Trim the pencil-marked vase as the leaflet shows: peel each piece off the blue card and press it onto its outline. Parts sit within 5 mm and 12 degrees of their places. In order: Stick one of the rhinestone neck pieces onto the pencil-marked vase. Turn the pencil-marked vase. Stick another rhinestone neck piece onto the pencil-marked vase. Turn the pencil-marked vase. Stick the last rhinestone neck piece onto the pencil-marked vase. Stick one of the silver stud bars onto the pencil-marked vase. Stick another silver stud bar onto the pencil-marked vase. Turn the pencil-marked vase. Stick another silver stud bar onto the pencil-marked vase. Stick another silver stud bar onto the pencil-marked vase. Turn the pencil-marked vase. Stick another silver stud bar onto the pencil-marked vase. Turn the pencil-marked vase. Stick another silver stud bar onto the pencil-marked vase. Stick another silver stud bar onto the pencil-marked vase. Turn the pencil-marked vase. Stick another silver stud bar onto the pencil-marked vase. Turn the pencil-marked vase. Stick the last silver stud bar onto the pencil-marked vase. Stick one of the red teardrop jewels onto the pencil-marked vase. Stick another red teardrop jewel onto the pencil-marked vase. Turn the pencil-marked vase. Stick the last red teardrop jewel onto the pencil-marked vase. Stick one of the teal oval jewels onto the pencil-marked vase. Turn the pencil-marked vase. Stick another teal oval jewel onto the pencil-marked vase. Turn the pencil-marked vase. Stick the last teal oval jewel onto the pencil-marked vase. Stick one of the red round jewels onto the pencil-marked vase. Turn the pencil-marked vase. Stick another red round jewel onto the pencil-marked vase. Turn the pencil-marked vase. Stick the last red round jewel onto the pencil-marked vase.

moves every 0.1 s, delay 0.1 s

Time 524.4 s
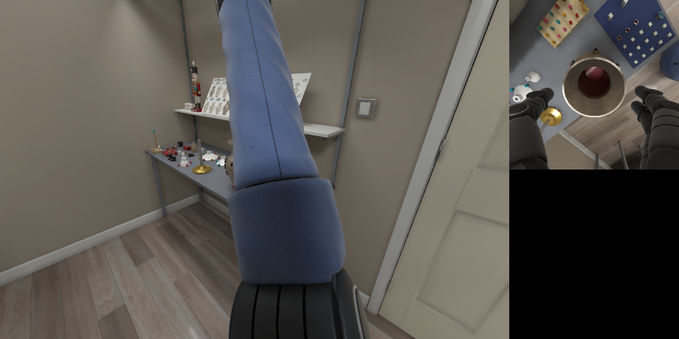C523 R479557507500600500501500400140t500418677i515581678m485580679e492459381 E428522

hold
hold
R501497498
hold
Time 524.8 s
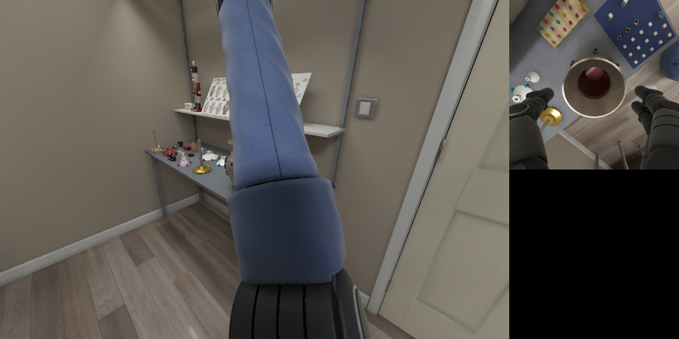C523 R479557507500600500501500400140t500418677i515581678m485581678e492459381 E428522

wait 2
R511492491502500494500t500509500i500492500m500491500
R523487483503501488500t500512500i500489500m500487500
R537487472503500482500t500511500i500489500m500487500
R549495466503499478500t500506500i500489500m500487500
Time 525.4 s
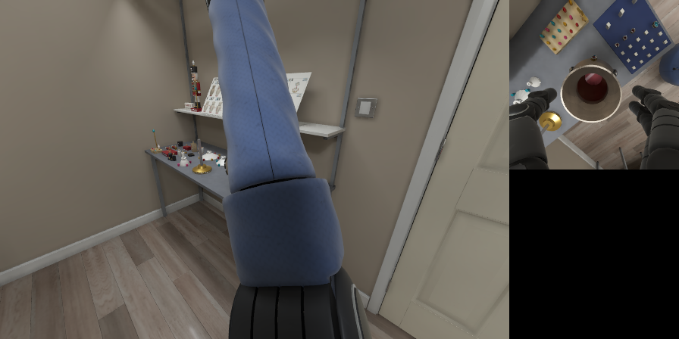C523 R483555504507600502500502400125t500425677i515574678m485573678e485456375 E428522

R554511463501497479500t500504500i500489500m500487500
R552524462498495483500t500505500i500489500m500487500e439518488
R549537463496492488500t500507500i500489500m500487501e453521497
R543543463494489491500t500508500i500488500m500487497e462522502
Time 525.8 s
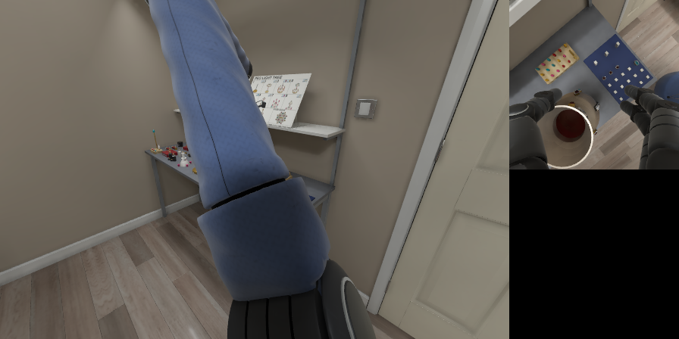C523 R505559491533594505505503400103t500433677i515561678m485557678e460457365 E428522

R538547462493488495500t500509500i500488499m500488492e471522507
R534549462493487499500t500509500i500488493m500488486e480521510
R531551461493485502500t500509500i500488487m500488486e490518513
R528552461492483504500t500509499i500488484m500489490e498514515
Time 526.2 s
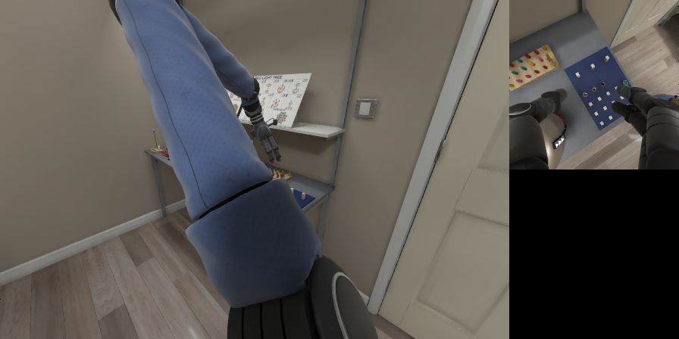C523 R521578476538592503522494403077t500443677i515545676m485540670e447464365 E428522

R526551459492482507500t500511492i500489489m500490496e505511518
R524551458492482509500t500512487i500490494m500491498e512510521
R522550456493480511500t500512484i500491498m500494499e520508523
R520548457493480512500t500511489i500494500m500496500e527508525
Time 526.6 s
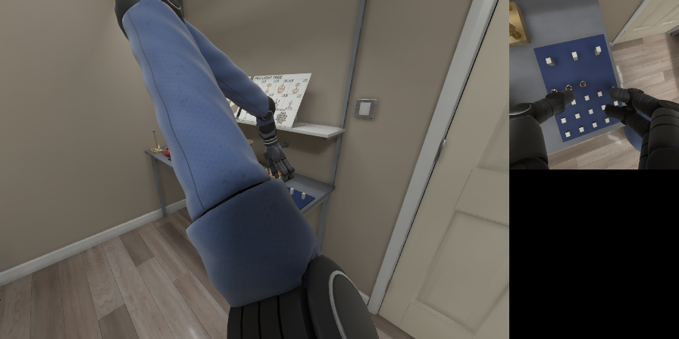C523 R530598462531595502544487411052t500455672i515532661m485528660e448468370 E428522

R516538463494483511500t500509494i500495500
R511528472495487509500t500507499
R505513484497493506500t500506500
Rt500506501
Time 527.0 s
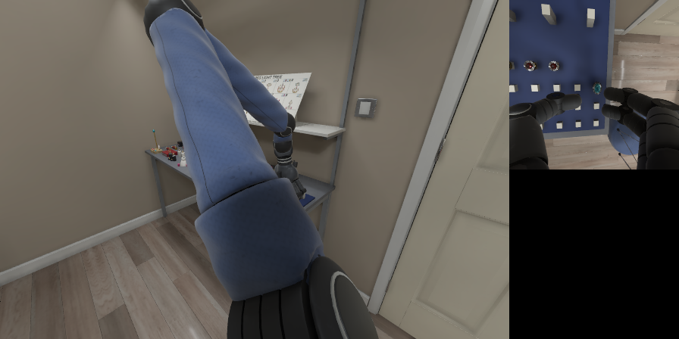C523 R537617445515599499569489429031t500470658i515523660m485523660e456470378 E428522

R500498498t500504499m500499499
R500498499500500500500t500502500m500500499
R501500500m500501500
R506509502m500500501
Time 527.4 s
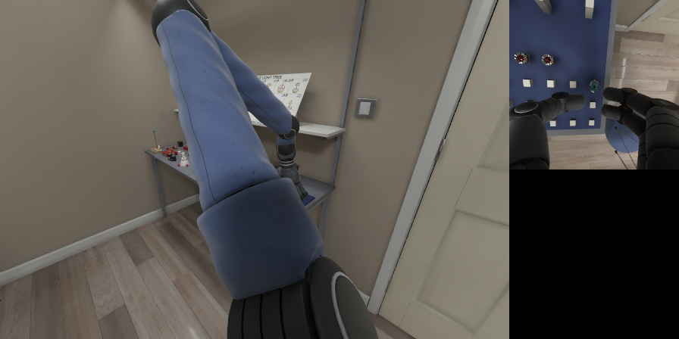C523 R537619443512599498571490430025t500475658i515523660m485523660e458470379 E428522

R509517503
R509519503
R505514502
R502507500
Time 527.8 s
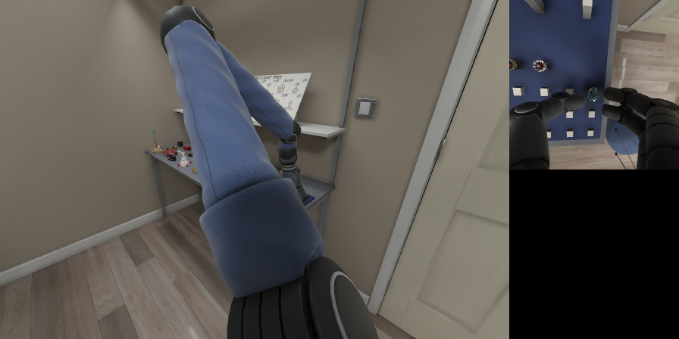C523 R540625444512599497571489430025t500475659i515523660m485523660e460474384 E428522

R501503499
hold
hold
hold
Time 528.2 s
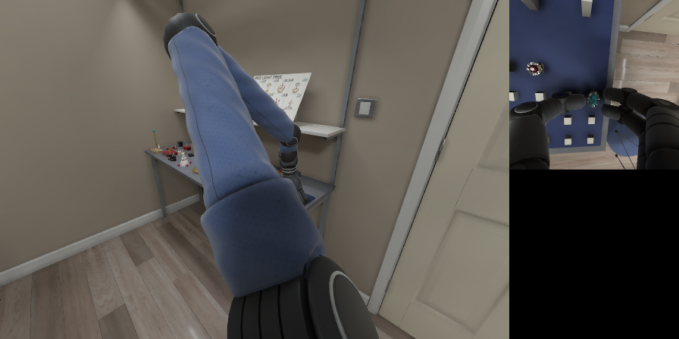C523 R540627445512599498571489430025t500475659i515523660m485523660e461475385 E428522

hold
hold
hold
R500499500
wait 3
Rt500505500i500495500m500494500
hold
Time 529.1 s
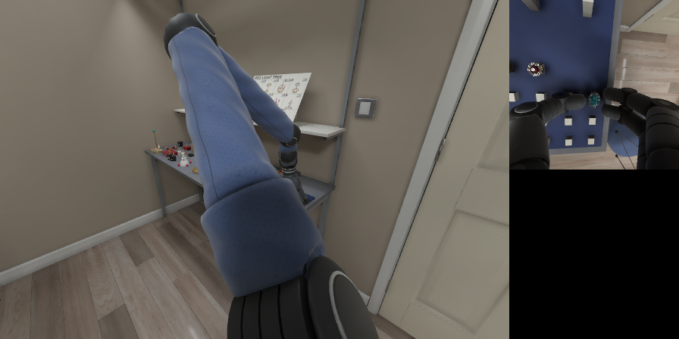C523 R540628445512599498571489430024t500476659i515523660m485522661e461476385 E428522

Rt500505500i500495500m500494500
Rt500503500i500495500m500494500
Rt500503500i500495500m500494500
Rt500498500i500495500m500494500
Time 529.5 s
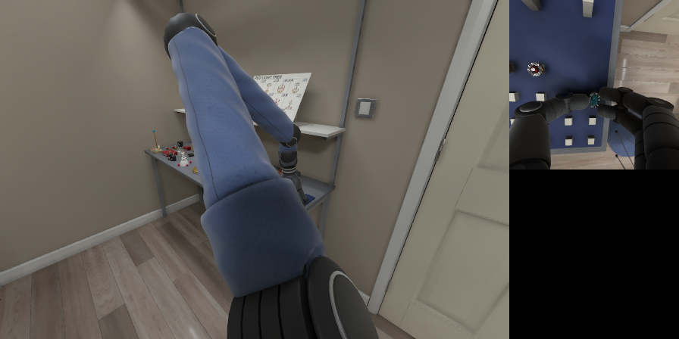C523 R540628445512599498571489430012t500481659i515516660m485515661e461476385 E428522

Ri500495500m500499499
Rt500501500i500500499m500498499
Rt500504499i500499499m500497498
R500499499t500505498i500498498m500495498
R500497499
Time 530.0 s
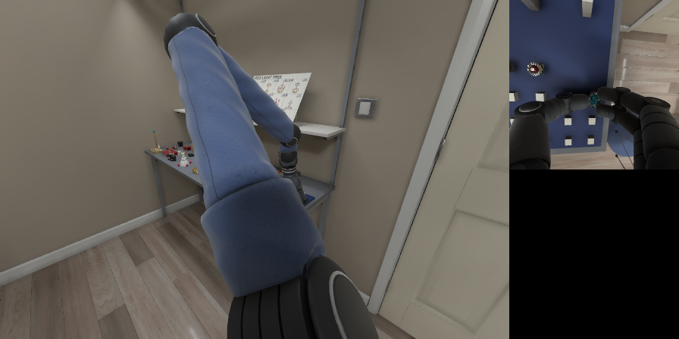C523 R540628445512599498571489430010t500481659i515514660m485514661e461476386 E428522

R499493498e502498500
R497486496t500502499i500498499m500496498e500494495
R495479494m500496497e496491490
R489477498503500496500e479495484
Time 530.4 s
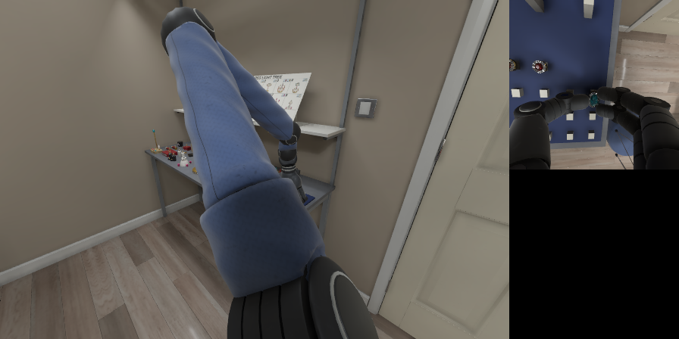C523 R539624444512599498571490430010t500481659i515514660m485514661e460474383 E428522

R482479507509499489500e452505476
R474482514515498483500e429517467
R468484516518497481500
R463486515519497480500t500503498
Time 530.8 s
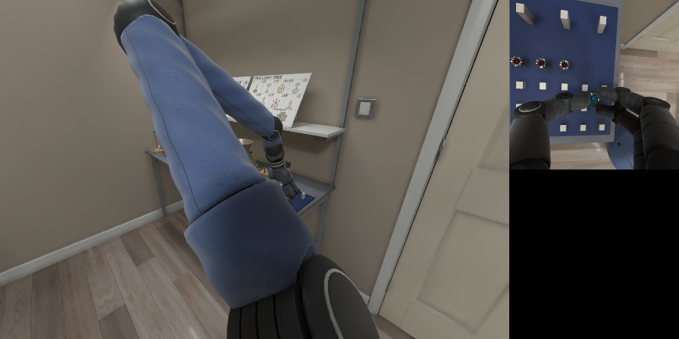C523 R531616449528595513570488430010t500481659i515514660m485513661e443474372 E428522

R460488514520497481500t500504498m500496498
R457489514520496481500i500497499e419556449
R455490514521495481500e425563447
R452492513521495481500e430573445
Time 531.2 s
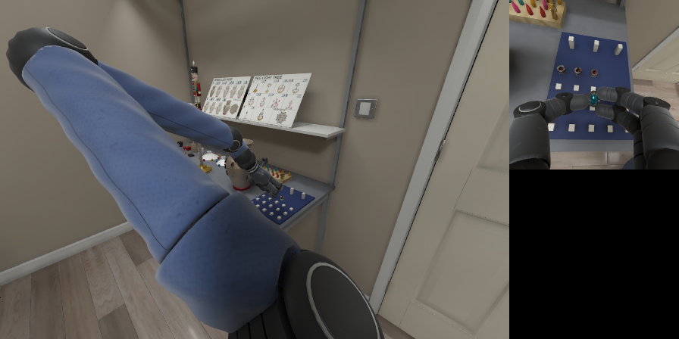C523 R518611455548580535570489430010t500481659i515514660m485513661e409491352 E428522

R450493513521494482500e436581444
R448494514521494483500e445586444
R448495515522494483500e455590447
R448496516523494484500e467593455
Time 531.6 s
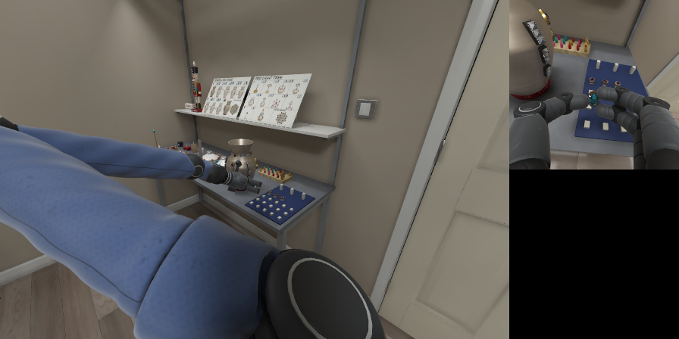C523 R495607463562549562574491433010t500481659i515513660m485513661e384520329 E428522

R449495519523493485500e476592462
R452495521524493485500e485593472
R456493525524493486500
R464493525523494488500
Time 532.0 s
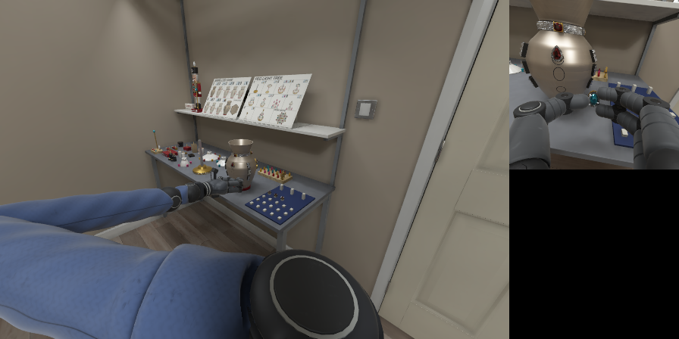C522 R475605472563513577578496437010t500481659i515513660m485513661e374554312 E428522

R474492523519495491500
R485494516514496494500
hold
R499496501
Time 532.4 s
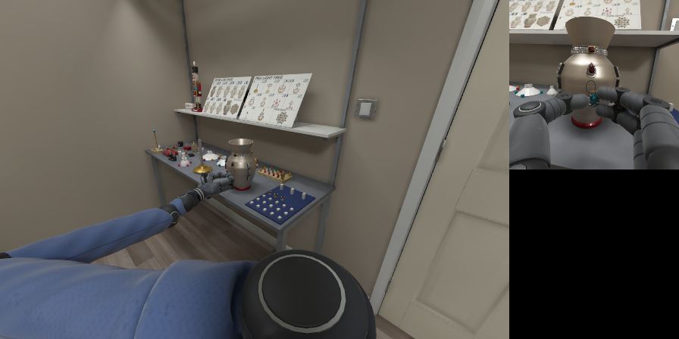C523 R465602480558488581581501442010t500481659i515513660m485513661e375580311 E428522

Rt500503499i500498499
hold
hold
hold
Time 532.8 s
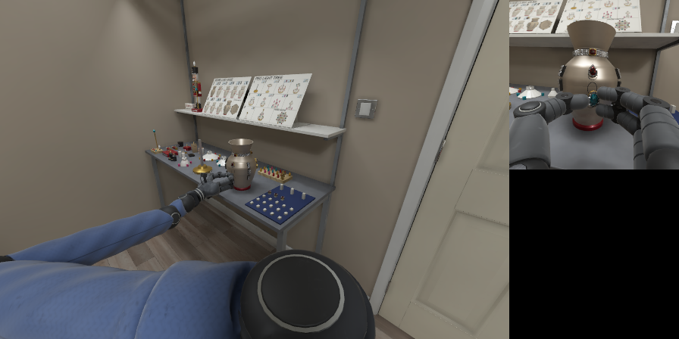C522 R464601480558487581581501442010t500481659i515513660m485513661e375582311 E428522

R502499499
hold
R501498499
hold
hold
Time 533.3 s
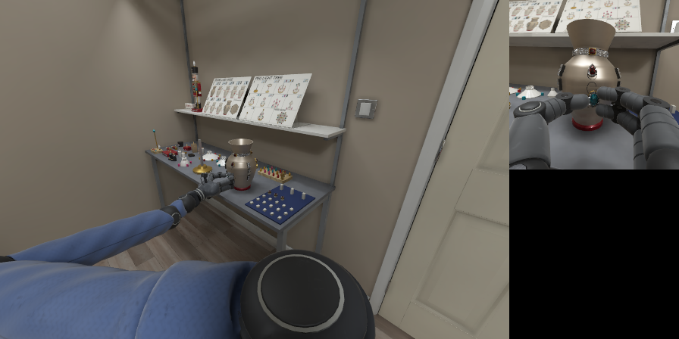C523 R465601481558487581581501442010t500481659i515513660m485513661e375582312 E428522

R506495508501499499500e503502513
R511493517e505503522
R512494518
R508496513
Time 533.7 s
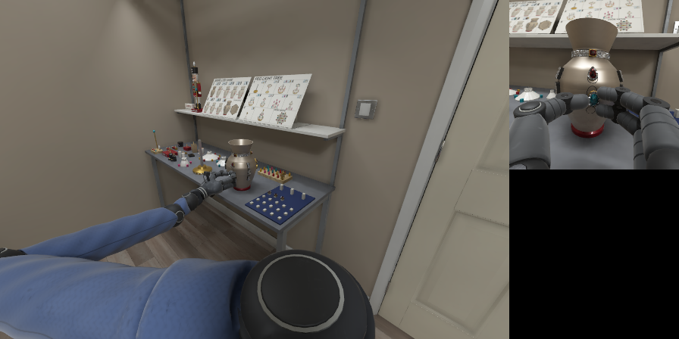C523 R467600485557486581582501443010t500481659i515513660m485513661e376582316 E428522

R505496508
R505497505
R503498502
R502498501
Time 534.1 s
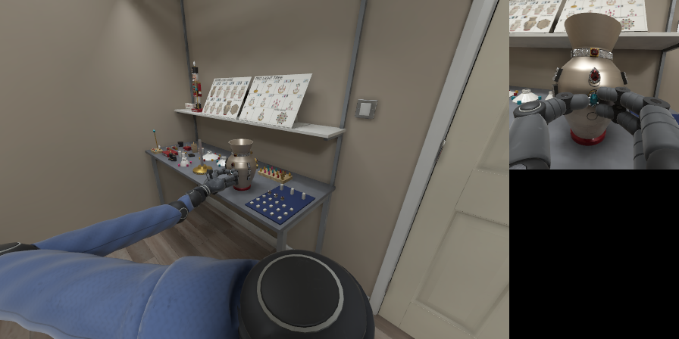C523 R469600489557486581582501443010t500481659i515514660m485513661e377583320 E428522

Rt500503498
Rt500504498i500497498
hold
hold
R501498499
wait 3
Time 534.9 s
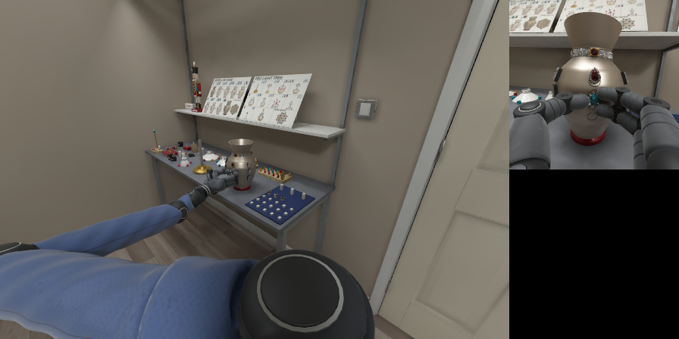C523 R469600489557486581582501443010t500481658i515514660m485513660e377583320 E428522

R501498500t500502499i500498499m500498499
R501498500501500501500t500501500i500499500m500499500
Rt500499500i500501500m500501500
R501498500500500500500t500497500i500503500m500503500
R499498496t500495500i500505500m500504500
R497498491t500493500i500508500m500509500
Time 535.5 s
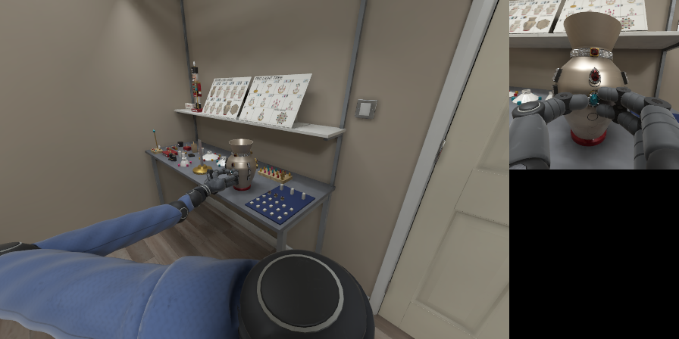C523 R469600489557486581582502443012t500480658i515515660m485514661e377583321 E428522

R492499484i500507500
R491500478499500500500t500499501
R498503473495500503500e493482479
R511506471490501506500e493463486
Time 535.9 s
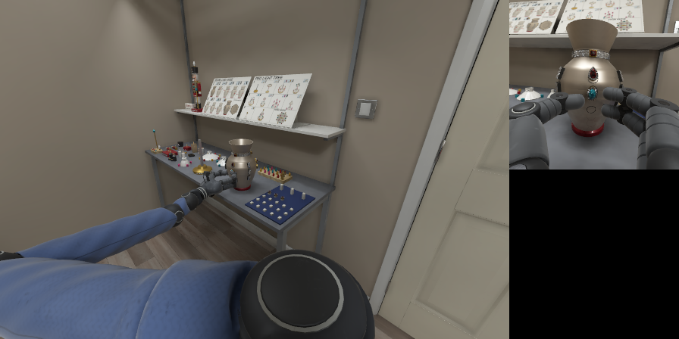C523 R466601482556487582582501443026t500474659i515523660m485523661e376583314 E428522

R528508472483502510500t500501500
R541510474478502514500
R547510481476503516500e506429526
R546509489476504516500e513425539
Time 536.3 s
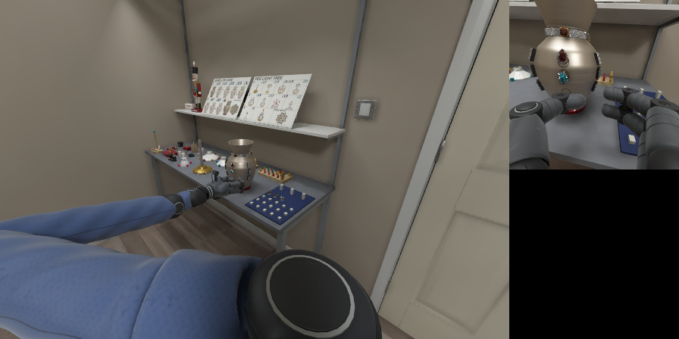C522 R479606471558516580581499442025t500475659i515523660m485523661e373562312 E428522

R543507497477504516500e524416553
R542504502477504516500e536410563
R539505505476504517500e547414568
R536505507476505517500e557419569
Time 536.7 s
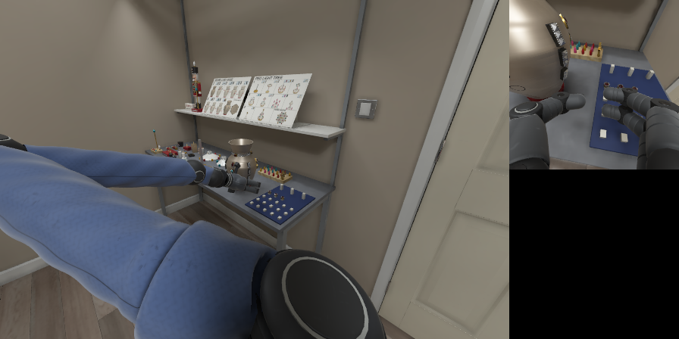C523 R497611470554552566578496438025t500475659i515523660m485523661e382530331 E428522

R532504509477505517500e566426568
R529504511477505518500e572436566
R524504512477505518500e577447564
R520504513477505518500
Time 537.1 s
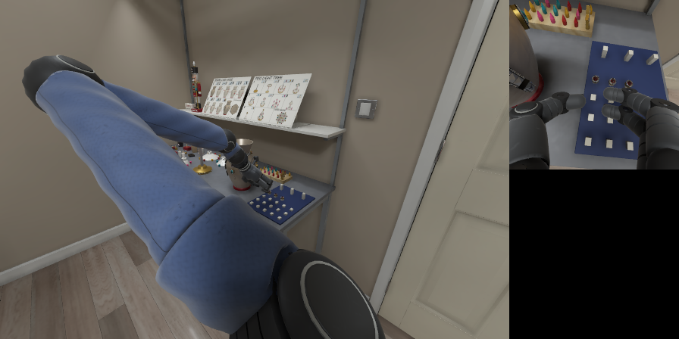C523 R508615473542582540575494434025t500475659i515523660m485523661e406500357 E428522

R516503513477505518500
R512503512478505518500
R509504512479504518500e579494554
R505503510483504515500e568504546
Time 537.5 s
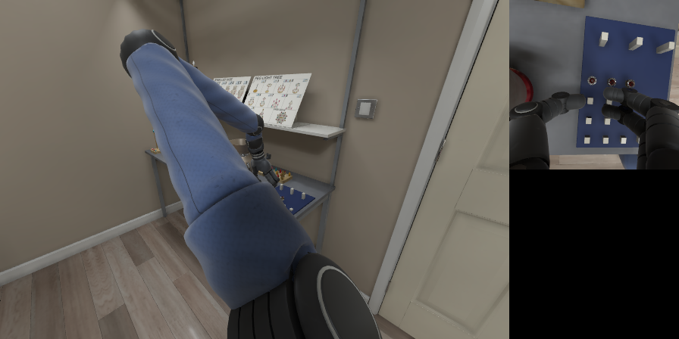C523 R513618478521597509572491431025t500475659i515523660m485523661e439485379 E428522

R503502507487503511500
R501500503493502506500
hold
hold
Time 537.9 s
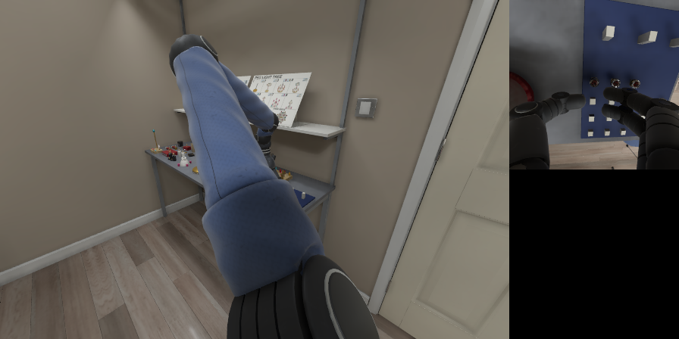C523 R513619480508599492571489431025t500475659i515523660m485523661e460484391 E428522

R500498499
hold
hold
R500498499
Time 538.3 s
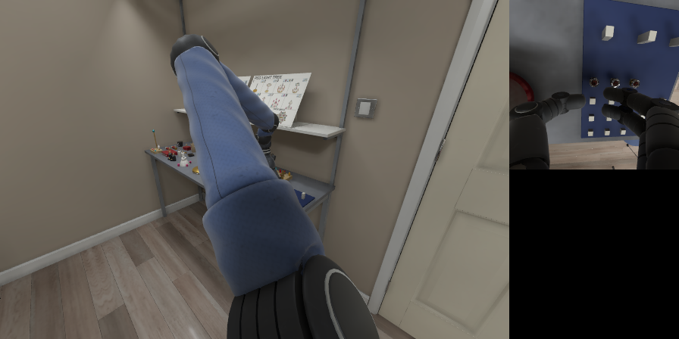C523 R514619480508599493571489430025t500475659i515523660m485523661e460484392 E428522

R499498499
hold
hold
hold
R505508501
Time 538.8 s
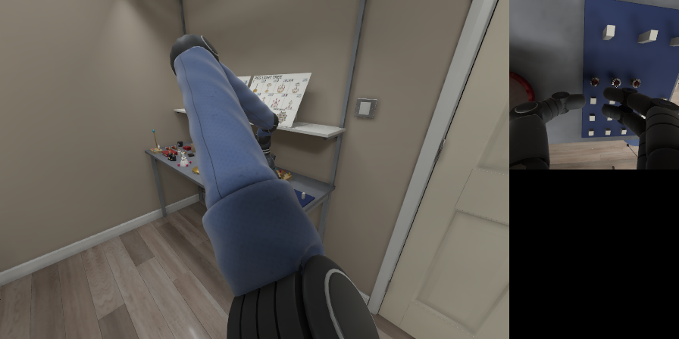C523 R513619480508599493571489430025t500475659i515523660m485523661e460484392 E428522

R509516504
R509519504
R505513501
R502507498
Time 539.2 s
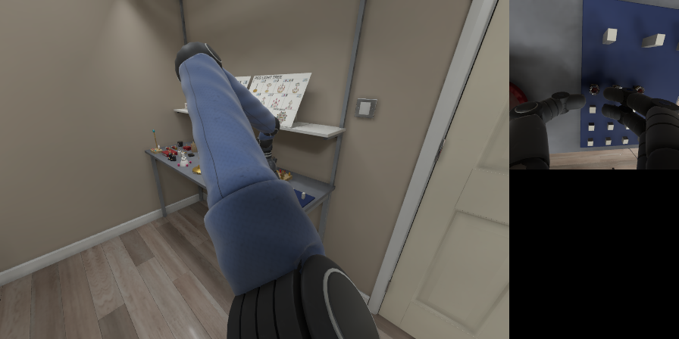C523 R516625482508599492571489430025t500475659i515523660m485523661e462488395 E428522

R501503498
hold
hold
hold
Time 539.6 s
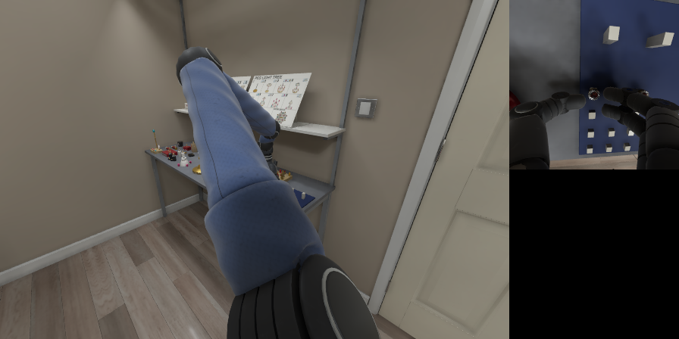C523 R516628481508599493571489430025t500475659i515523660m485523661e462489396 E428522

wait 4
R500497499
hold
hold
hold
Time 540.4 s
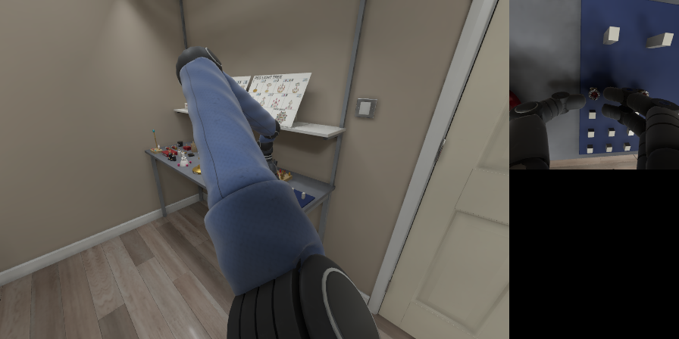C523 R516627481508599493571489430025t500475659i515523660m485523661e461489396 E428522

Rt500504500i500495500m500495500
Rt500505500
Ri500495500m500494500
Rt500504500i500495500m500494500
Ri500495500m500494500
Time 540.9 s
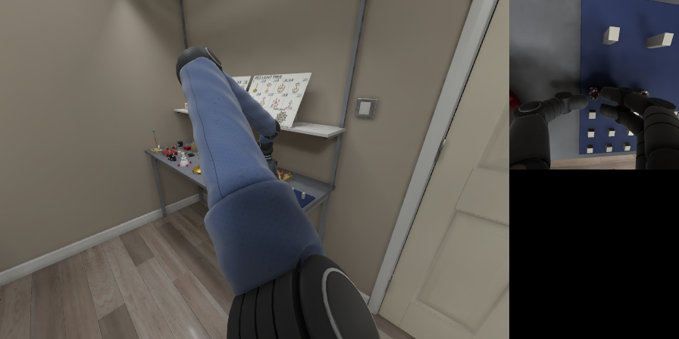C523 R516627481508599493571489430016t500480659i515519660m485519661e461489396 E428522

Rt500503500i500495500m500494500
Rt500504500i500499500m500494500
Rt500499499m500494499
R501499498t500501498i500497498m500499499
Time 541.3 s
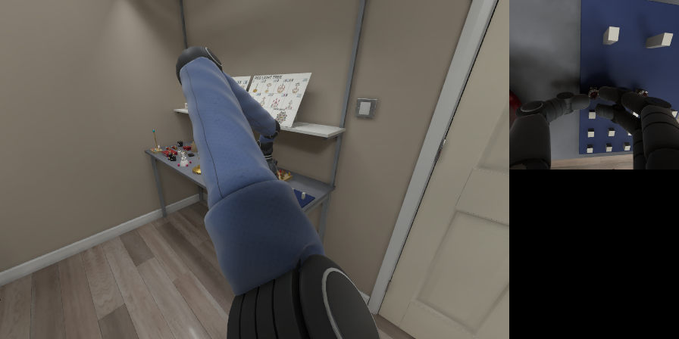C523 R516627481508599493571489430009t500482660i515516661m485511661e461489396 E428522

Rt500502498i500496498m500500499
R501498499
R500495499500499501500
R500490499t500503499m500499500
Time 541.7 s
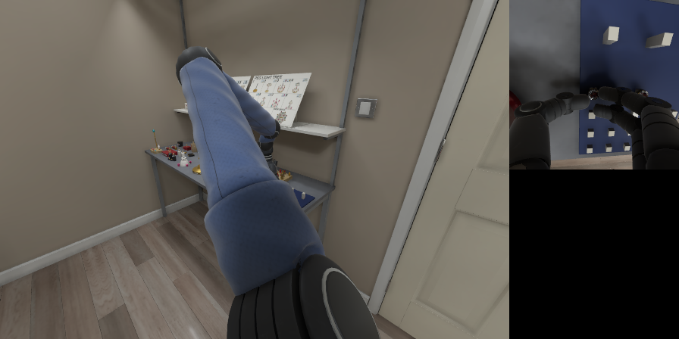C523 R516627481508599493571489430008t500482659i515515661m485509660e461489396 E428522

R497483497
R495479495502500499500
R499482494509499495500
R505489494516497491500e450505477
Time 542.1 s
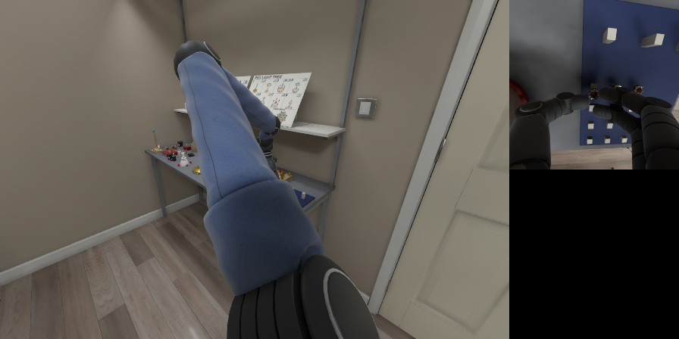C523 R515622481507600494572490431007t500482659i515515661m485509660e460486393 E428522

R505493493522496488500
R504493492525496487500
R500492490526496486500
R496492489526496485500
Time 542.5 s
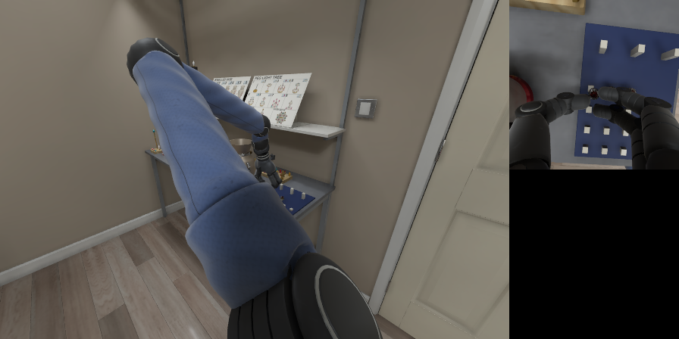C523 R517619479521595522574499433007t500482659i515515661m485509660e436489380 E428522

R490493488526497485500e428543456
R485493487526498485500e430553454
R479493487526498485500e429566449
R475494487525499484500e435569446
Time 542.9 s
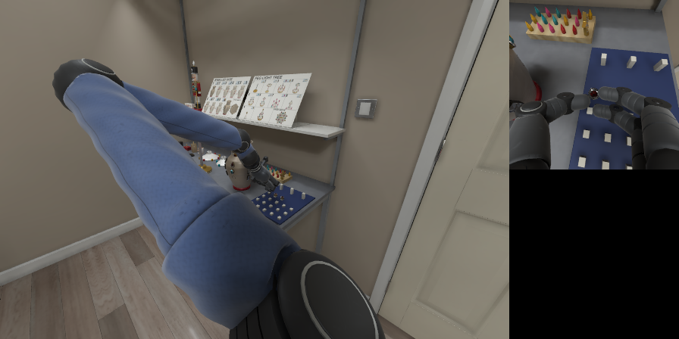C523 R514615476537575554578508437007t500482659i515515661m485509660e408503362 E428522

R471495488524499485500e443574445
R470495490522500486500
R467497492521500486500
R464498494521501486500
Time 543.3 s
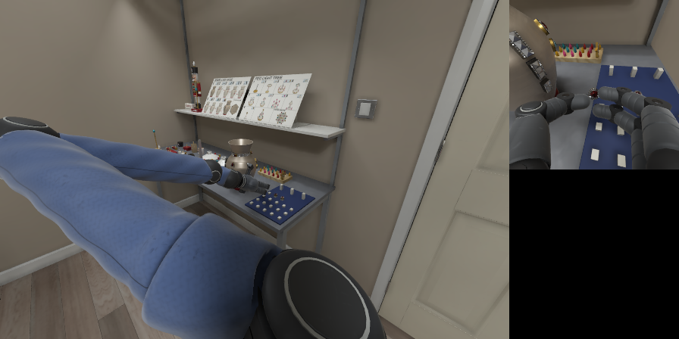C523 R503612473548545575580512442007t500482659i515515661m485509660e385531340 E428522

R460499497521501485500e476594449
R457500500521501484500
R454502507521501483500
R452506515521502482500e506590480
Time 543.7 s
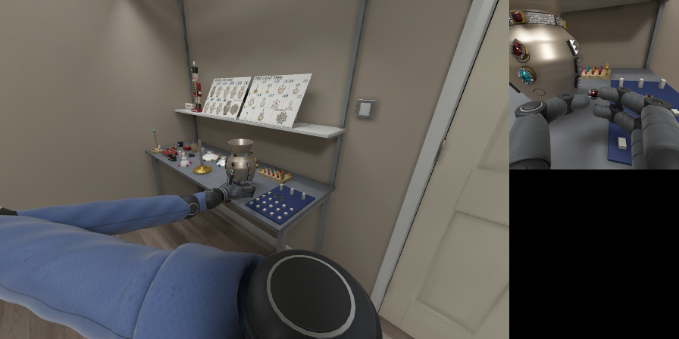C522 R487610472555513583582511444007t500482659i515515661m485509660e375566319 E428522

R455509521519502482500e512574499
R466510523515502485500e515561511
R480508520510501489500e515548514
R492503511
